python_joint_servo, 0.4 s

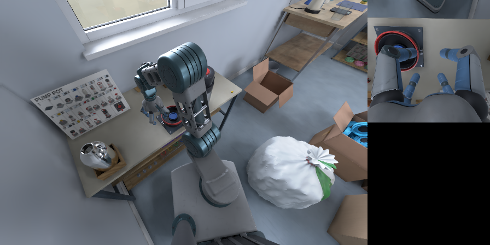R joints -20 -16 14 120 0 46 -40, 483 252 152, 0 0 -100, 24 97 0, 78, tips 0 -49 157, 48 0 157, 0 47 157, -48 0 157. Torso joints 590. Base. Camera 9 153 788, 53 -8 -84, -14 -99 0
arm.servo_j([-0.349, -0.283, 0.247, 2.093, 0.003, 0.799, -0.698])
arm.gripper.move(0.078)
arm.move_thumb(0.000, -0.049, 0.157)
arm.move_index(0.048, 0.000, 0.157)
arm.move_middle(0.000, 0.047, 0.157)
arm.move_ring(-0.048, 0.000, 0.157)
torso.move(0.590)
base.move(0.000, 0.000, 0.000)

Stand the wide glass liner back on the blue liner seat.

arm.servo_j([-0.519, -0.322, 0.194, 2.009, -0.002, 0.939, -0.487])
arm.gripper.move(0.074)
arm.move_thumb(0.000, -0.047, 0.158)
arm.move_index(0.047, 0.000, 0.157)
arm.move_ring(-0.047, 0.000, 0.157)
